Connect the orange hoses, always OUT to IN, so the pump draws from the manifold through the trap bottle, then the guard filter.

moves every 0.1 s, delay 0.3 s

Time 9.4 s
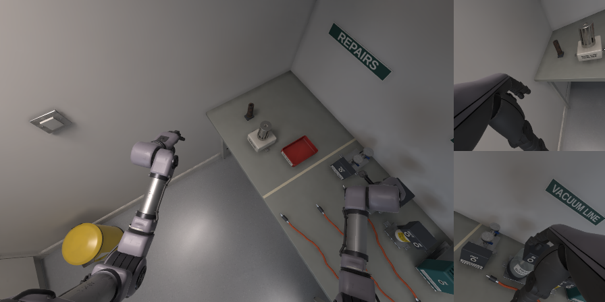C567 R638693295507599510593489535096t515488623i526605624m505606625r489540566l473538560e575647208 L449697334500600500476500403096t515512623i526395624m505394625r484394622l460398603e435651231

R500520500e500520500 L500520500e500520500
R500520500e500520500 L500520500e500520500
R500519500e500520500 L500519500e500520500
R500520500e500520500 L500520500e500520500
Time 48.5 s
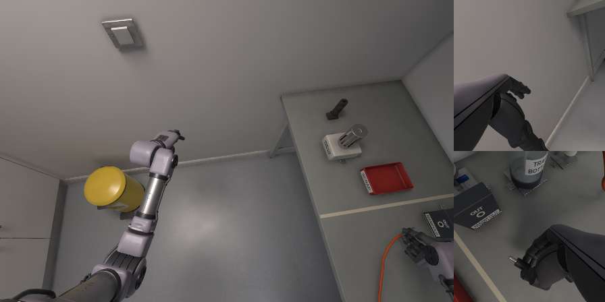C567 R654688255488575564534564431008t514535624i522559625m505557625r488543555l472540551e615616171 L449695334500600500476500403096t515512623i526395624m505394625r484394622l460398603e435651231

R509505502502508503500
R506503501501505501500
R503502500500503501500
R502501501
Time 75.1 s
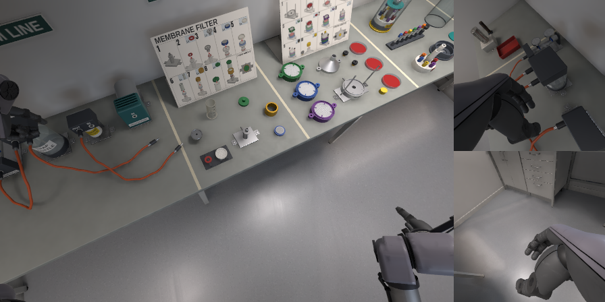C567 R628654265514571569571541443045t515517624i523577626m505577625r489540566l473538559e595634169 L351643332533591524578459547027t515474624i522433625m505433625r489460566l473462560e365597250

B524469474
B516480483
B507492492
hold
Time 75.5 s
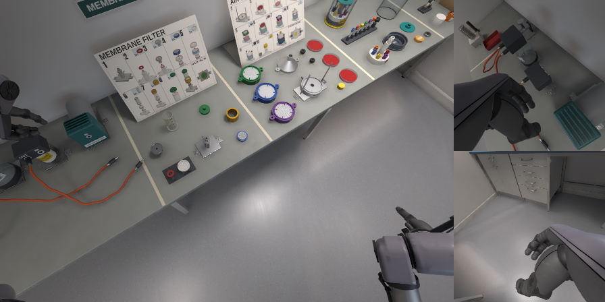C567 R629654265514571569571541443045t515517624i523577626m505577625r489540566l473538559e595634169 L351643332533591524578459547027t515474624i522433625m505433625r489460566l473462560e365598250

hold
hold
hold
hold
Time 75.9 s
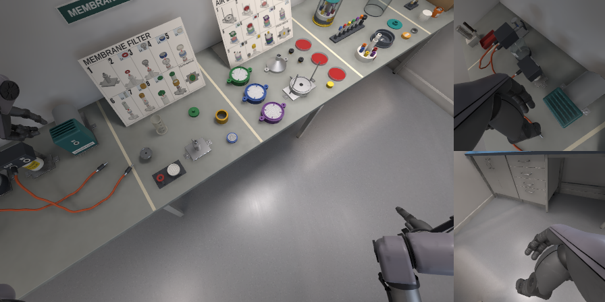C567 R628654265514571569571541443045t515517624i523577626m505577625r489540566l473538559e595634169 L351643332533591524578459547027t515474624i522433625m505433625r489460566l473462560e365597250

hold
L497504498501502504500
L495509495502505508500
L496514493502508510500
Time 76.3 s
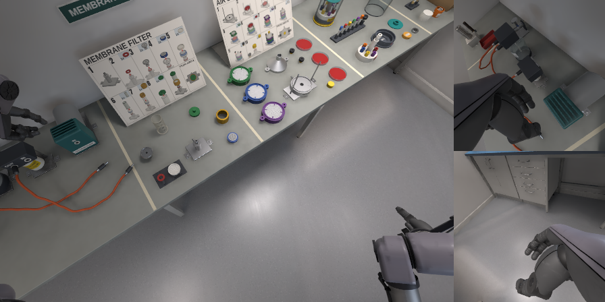C567 R628654265514571569571541443045t515517624i523577626m505577625r489540566l473538559e595634169 L351643332533591524578459547027t515474624i522433625m505433625r489460566l473462560e365597250

L498517492502511511500
L502519493502513511500
L505519493501514509500
L508520493501515507500
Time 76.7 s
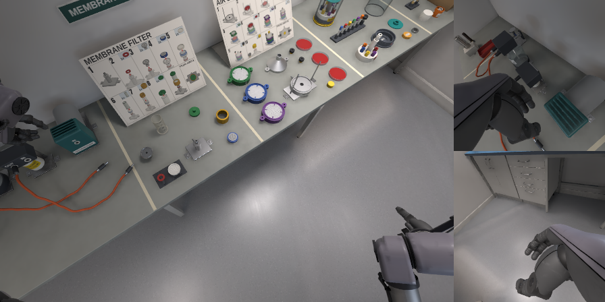C567 R628654265514571569571541443045t515517624i523577626m505577625r489540566l473538559e595634169 L349649330523594523588470536027t515474624i522433625m505433625r489460566l473462560e361592244

L509520493500516507500
L510520492500517506500
L513522491500517504500
L512520491499517504500
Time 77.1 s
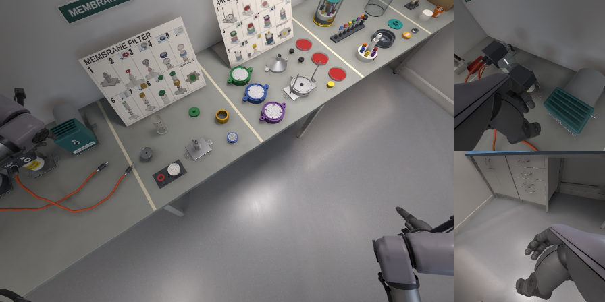C567 R628654265514571569571541443045t515517624i523577626m505577625r489540566l473538559e595634169 L352657326516597520597481515027t515474624i522433625m505433625r489460566l473462560e359589239

L512520490499517503500
L511521489500517503500
L509519490500516503500
L509520488499517503500
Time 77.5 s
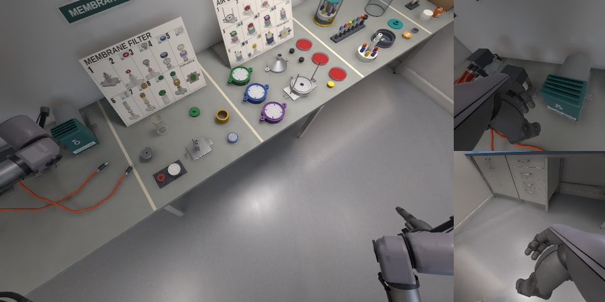C567 R628654265514571569571541443045t515517624i523577626m505577625r489540566l473538559e595634169 L357667322514598515599487489027t515474624i522433625m505433625r489460566l473462560e357587236

L508520487499517503500
L506520487499517503500
L504520487500516504500
L503520486500516505500
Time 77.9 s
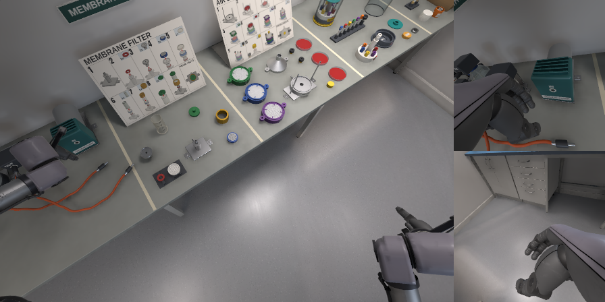C567 R628654265514571569571541443045t515517624i523577626m505577625r489540566l473538559e595634169 L361675317513599511593492464027t515474624i522433625m505433625r489460566l473462560e357590230

L501520485499516505500
L499517488499513504500
L499513491499509503500
L499509494500506502500
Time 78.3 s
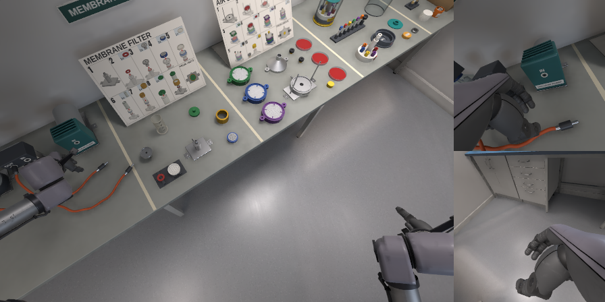C567 R628654265514571569571541443045t515517624i523577626m505577625r489540566l473538559e595634169 L362684310508599507582498442027t515474624i522433625m505433625r489460566l473462560e359598221

L500506496500503501500
L499503498500502501500
L499501499
hold
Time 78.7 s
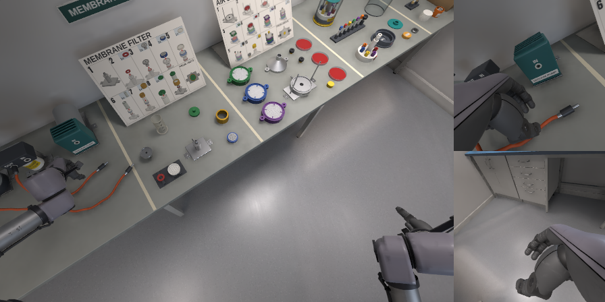C567 R628654265514571569571541443045t515517624i523577626m505577625r489540566l473538559e595634169 L361688307505600505575500434027t515474624i522433625m505433625r489460566l473462560e361602217

hold
hold
L505502505
L510505511
L514509515
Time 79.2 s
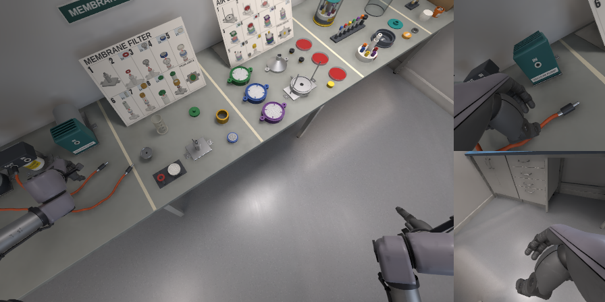C567 R628654265514571569571541443045t515517624i523577626m505577625r489540566l473538559e595634169 L361689307504600505575500434027t515474624i522433625m505433625r489460566l473462560e361602217

L515513517500501500500
L514518517
L513521514500501500500
L509520508
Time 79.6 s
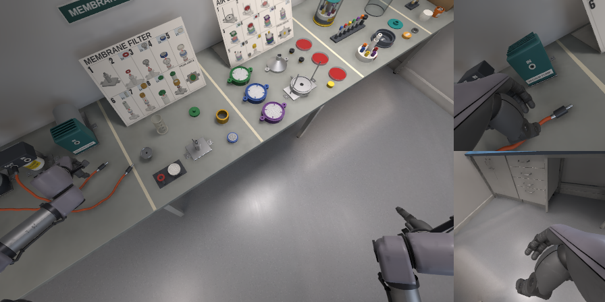C567 R628654265514571569571541443045t515517624i523577626m505577625r489540566l473538559e595634169 L365691312505600505575500434027t515474624i522433625m505433625r489460566l473462560e371619216

L504516503
L500510501
L500506501
L500503500
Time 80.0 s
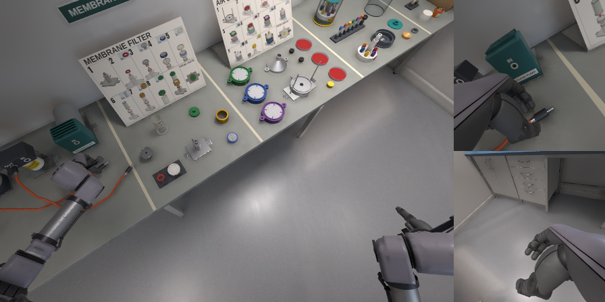C567 R628654265514571569571541443045t515517624i523577626m505577625r489540566l473538559e595634169 L370700317505600505574500433027t515474624i522433625m505433625r489460566l473462560e382631218

L499502500
hold
L500501499
Lm500498501
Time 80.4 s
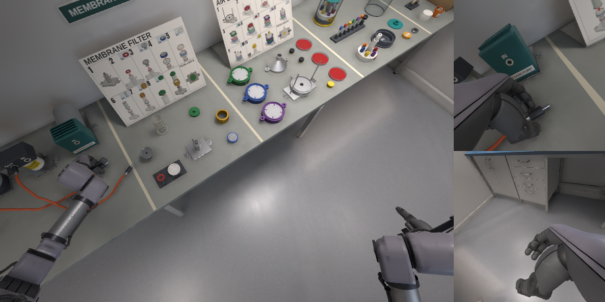C567 R628654265514571569571541443045t515517624i523577626m505577625r489540566l473538559e595634169 L370702317505600505574500432026t515474624i522433625m505433625r489460566l473462560e384632218

hold
Lt500498500i500501500m500501501
Lt500495500i500504500m500504500
Li500505500
Lt500495500i500505500m500505500
Lt500496500i500505500m500504500
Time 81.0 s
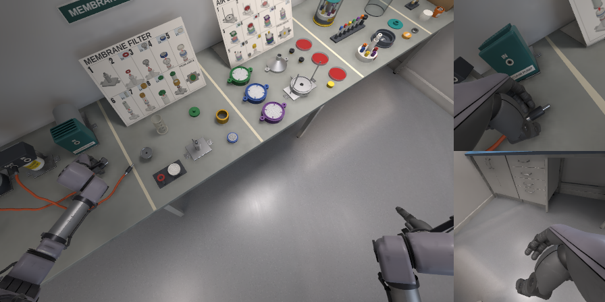C567 R628654265514571569571541443045t515517624i523577626m505577625r489540566l473538559e595634169 L370702317504600505574500433025t515473624i522433625m505434625r489460566l473462560e384632218

Lt500496500i500505500m500504500
Lt500496500i500505500m500504500
Lt500501500i500500499m500504501
Li500499500m500504501
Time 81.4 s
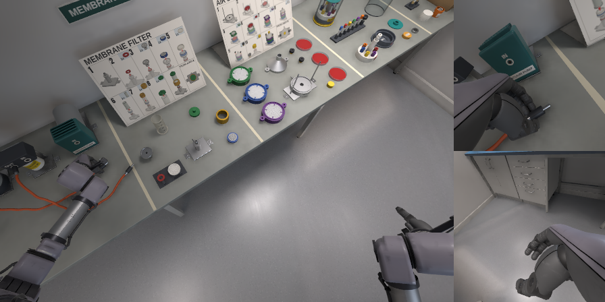C567 R628654265514571569571541443045t515517624i523577626m505577625r489540566l473538559e595634169 L370702317504600505574500433014t515468624i522439625m505440625r489460566l473462560e384632218

Lt500493498i500505499m500501499
Lt502480494i499511498m500505497r500499498l500500498
Lt503470488i499515494m500509494r500500497
Lt504470487i499517493m500512493l500500497
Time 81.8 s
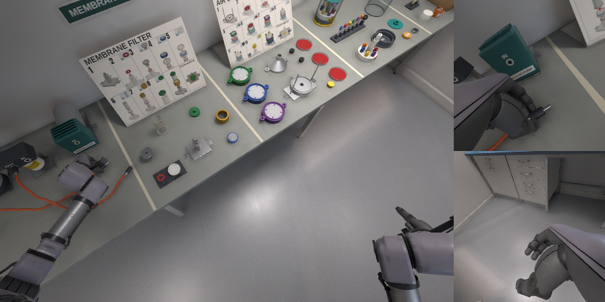C567 R628654265514571569571541443045t515517624i523577626m505577625r489540566l473538559e595634169 L370702317504600505574500433013t515469625i522439625m505444626r489460566l473462560e384632218

L500499500t504470487r500500497
L500496500r500500497l500500498
L500490500m500512494l500500498
L499484500500499500500r500500497l500500498
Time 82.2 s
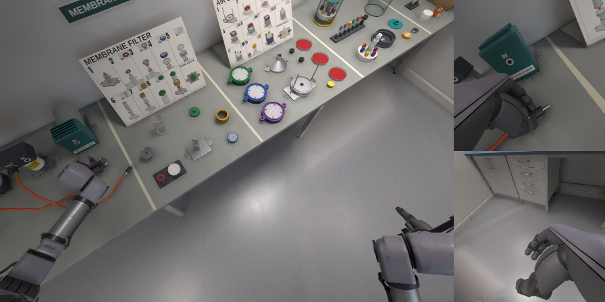C567 R628654265514571569571541443045t515517624i523577626m505577625r489540566l473538559e595634169 L370702317505600505574500433008t515465624i522441626m505443624r489460563l473462557e384632218

L496482498500494500500
L493482495500488501500r500499497l500499498
L490483491500484501500
L487483489500482501500
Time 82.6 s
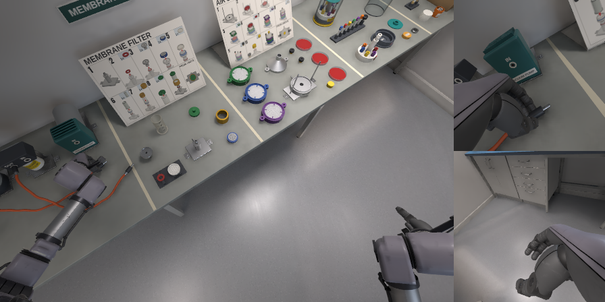C567 R628654265514571569571541443045t515517624i523577626m505577625r489540566l473538559e595634169 L370697317505600505575500434008t515465624i522441626m505443624r489460559l473462555e380628218

L485484488500482501500r500499499l500499498
L484485487500482501500
L484486486500481502500
L483488485499481502500r500499499l500499499
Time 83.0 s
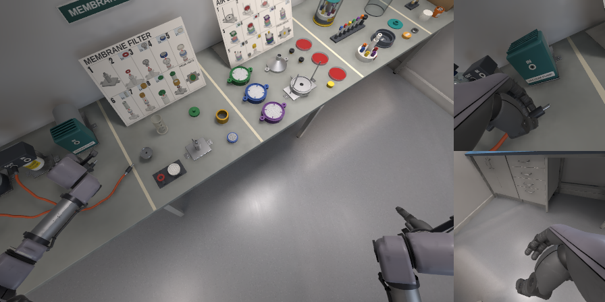C567 R628654265514571569571541443045t515517624i523577626m505577625r489540566l473538559e595634169 L365690313502600506589501454008t515465624i522441626m505443624r488459557l473461553e374623218

L483490485499482501500
L482491485500482501500
L481491485500482501500
L481492486499482501500
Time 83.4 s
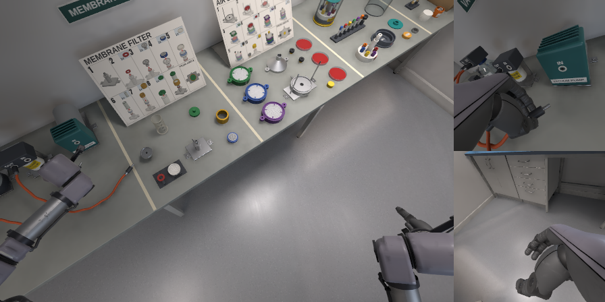C567 R628654265514571569571541443045t515517624i523577626m505577625r489540566l473538559e595634169 L358684307498600506598503481008t515465624i522441626m505443624r488458556l472460551e368615220

L481492487499482502500
L481493488499481502500
L480494490500481501500
L480494492500481501500
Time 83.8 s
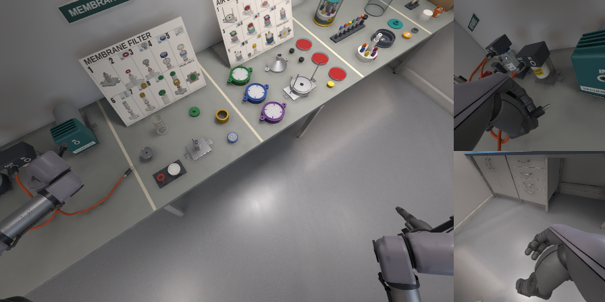C567 R628654265514571569571541443045t515517624i523577626m505577625r489540566l473538559e595634169 L349681300495600505600505508008t515465624i522441626m505443624r488458556l472459551e363606223

L481493494499482501500
L483494496500483501500
L486496498500486501500
L490497500499489501500
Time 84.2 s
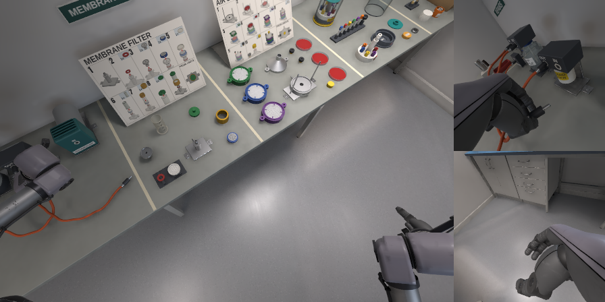C567 R628654265514571569571541443045t515517624i523577626m505577625r489540566l473538559e595634169 L341678296491600503593507536008t515465624i522441626m505443624r488458556l472459551e361601227

L494498501499493501500
L496498501500496501500
L497499500
hold
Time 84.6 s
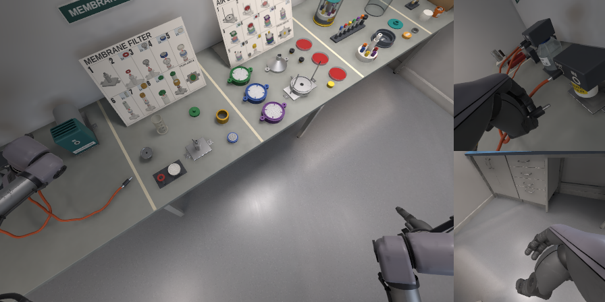C567 R628654265514571569571541443045t515517624i523577626m505577625r489540566l473538559e595634169 L335676295490599501584508554008t515465624i522441626m505443624r488457556l472459551e363605230

hold
hold
L489499515500499501500
L480499528
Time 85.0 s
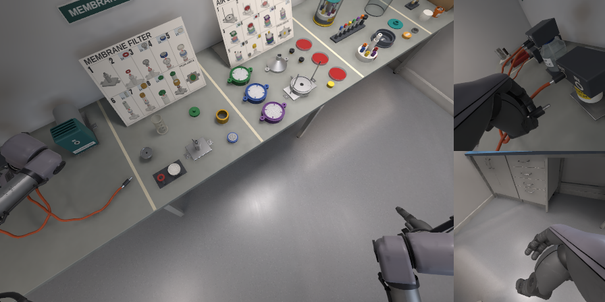C567 R628654265514571569571541443045t515517624i523577626m505577625r489540566l473538559e595634169 L334676295489599501583508556008t515465624i522441626m505443624r488458556l472459551e363605230

L484500527
L489500518
L491500511
L494500509
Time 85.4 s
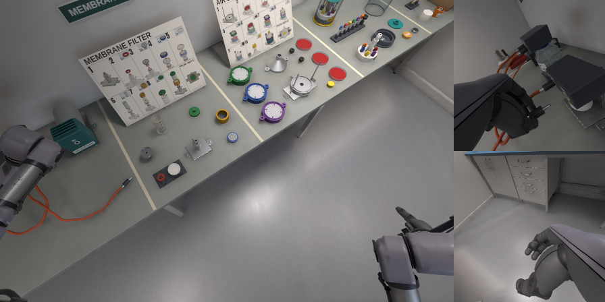C567 R628654265514571569571541443045t515517624i523577626m505577625r489540566l473538559e595634169 L328675304489599501582509557008t515465624i522441626m505443624r488457556l472459551e371616238

L496500507
L497500505
L497500505
L497500504
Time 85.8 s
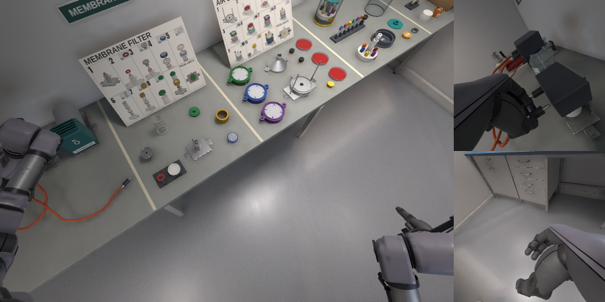C567 R628654265514571569571541443045t515517624i523577626m505577625r489540566l473538559e595634169 L325675308489599501582509556008t515465624i522441626m505443624r488457556l472459551e375619243

hold
hold
L499499502
hold
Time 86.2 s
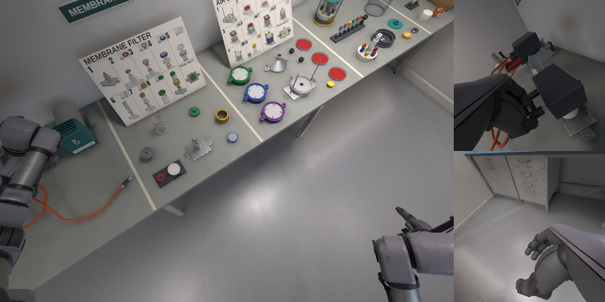C567 R628654265514571569571541443045t515517624i523577626m505577625r489540566l473538559e595634169 L325676309488599501582509556008t514465624i522441626m505443625r488457556l472459551e377620245

hold
L498498506501500500500
L497497510502501499500
L496496511506501495500
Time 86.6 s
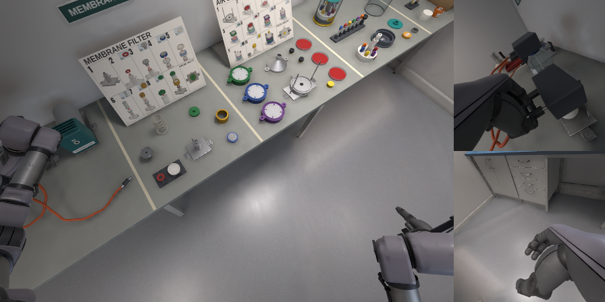C567 R628654265514571569571541443045t515517624i523577626m505577625r489540566l473538559e595634169 L324676309488599501582509556008t514465624i522441626m505443625r488457556l472459551e377620246

L495496510509501490500
L494496511511501487500
L495495512510501488500
L497494514504502498500
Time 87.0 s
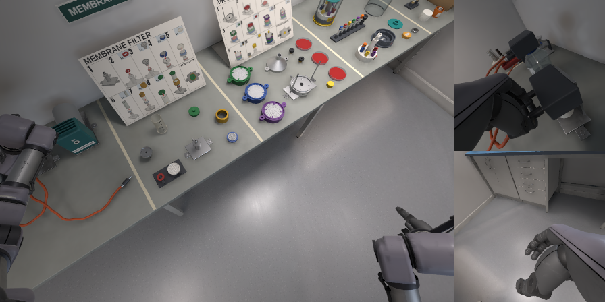C567 R628654264514571569571541443045t515517624i523577626m505577625r489540566l473538559e595634169 L324676311496600507582499557008t514465624i522440626m505443625r488457556l472459551e374616246

L500494516497502510500
L501494516493501515500
L501495515492501516500
L502496514492501517500
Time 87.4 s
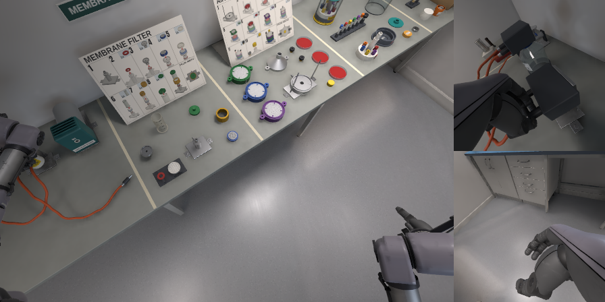C567 R628654264514572568571541443045t515517624i523577626m505577625r489540566l473538559e595633169 L323675313500600510583495556008t513464624i522439626m505442625r488457556l472459551e373615246

L503496514493501515500
L501495512500501503500
L498495509507501493500
L495495505507501492500
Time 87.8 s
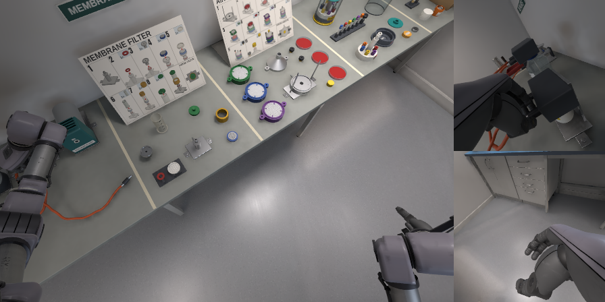C567 R628654264514571569571541443045t515517624i523577626m505577625r489540566l473538559e595634169 L324676313478597495581521555008t513462623i522438627m505440626r488457556l472459551e386624255

L495497501504501494500
L497498499
L499499498501500499500
hold
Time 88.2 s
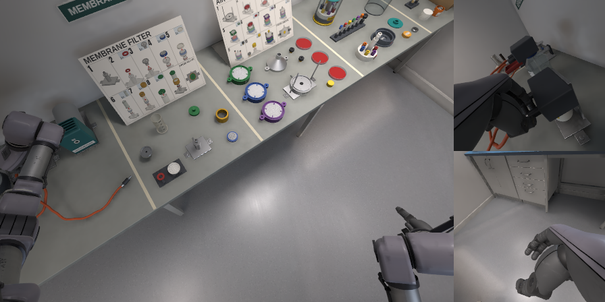C567 R628654264514571569571541443045t515517624i523577626m505577625r489540566l473538559e595634169 L323676312488599501582510556008t513462623i522438626m505440625r488457556l472459551e380621250

hold
hold
Lt504476490i499518494m500513494r500500501
L500500500t503489496i499508497m500505497r500501504l500502503
L500500501t502505500i500498499m500495500r500501505l501503506
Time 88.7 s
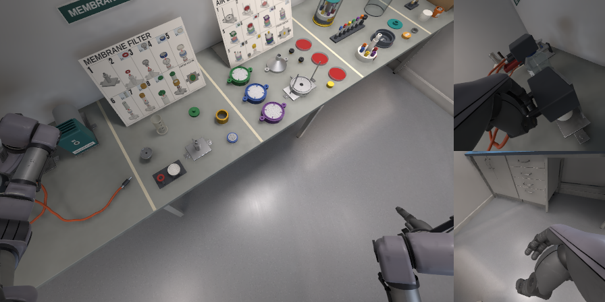C567 R628654265514571569571541443045t515517624i523577626m505577625r489540566l473538559e595634169 L323676312489599502582508557008t514463624i522439626m505441625r488457556l472459551e379620249

Lt502510500i501494499m500491500r500503507l500502506
L500498500t501511500i501493499m500491500r500502507l500501505
L500495500r500501505l500500503
L501489500t500503500i500498500m500499500l500500502
L503484501501500500500
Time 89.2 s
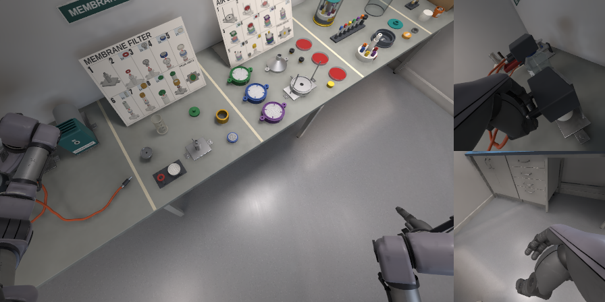C567 R628654265514571569571541443045t515517624i523577626m505577625r489540566l473538559e595634169 L323676312489599501582509557019t515469624i522435625m505435625r489460562l473462557e379620249

L510479503504503501500t500499500i500501500
L518476505507508503500
L531481502506512502500
L542488498503514500500
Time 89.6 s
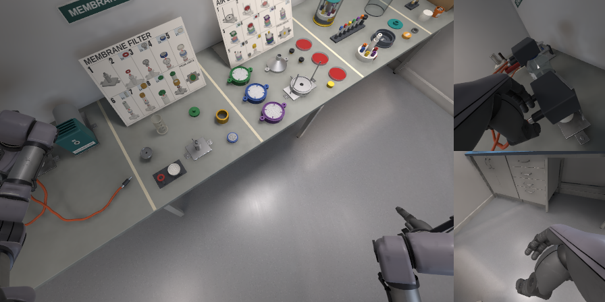C567 R628654265514571569571541443045t515517624i523577626m505577625r489540566l473538559e595634169 L324670313488599503582508556028t515475624i522432625m505432625r489460566l473462559e374616245

L546496492500514498500
L547501488498514496500
L545505484496514496500
L543508481495514496500
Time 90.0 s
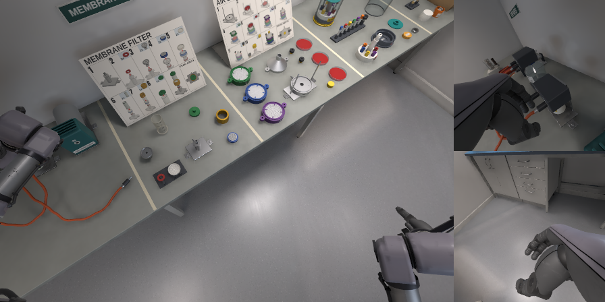C567 R628654265514571569571541443045t515517624i523577626m505577625r489540566l473538559e595634169 L339663313487598512591507541027t515474624i522432625m505433625r489460566l473462559e364606235

L542510479495514495500
L539511477495514495500
L538512475495514494500
L537512475495515494500
